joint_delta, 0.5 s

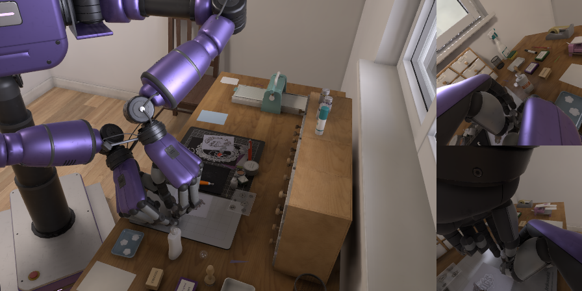R joints 71 -21 -113 76 -164 79 -12, 645 409 783, 36 64 -68, 85 -52 -3, 11, tips 26 55 218, 27 106 220, 12 79 109, -18 76 97, -39 74 88. L joints 99 57 -124 127 37 -76 113, 646 417 824, -1 0 -100, -89 -46 1, 20, tips 29 -57 218, 42 -105 220, 11 -100 219, -17 -71 107, -38 -70 97. Torso joints 480. Camera 1391 147 1684, -69 39 -61, 47 88 4

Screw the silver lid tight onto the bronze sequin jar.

R500500499498500497499489t503531490i505468488m500500500r500500500l501500500 L498502501501498500505509t498506501i500497500m500497500r500500500l501500500
